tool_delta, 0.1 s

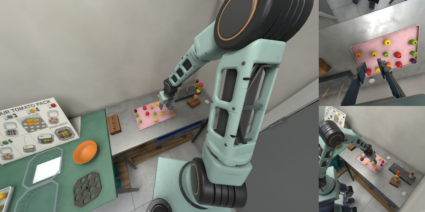R 38 609 465, -9 97 24, -93 0 -37, 41. Camera 716, 0 79 61, 100 0 0

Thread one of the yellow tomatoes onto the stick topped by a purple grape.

R506513530500500500500
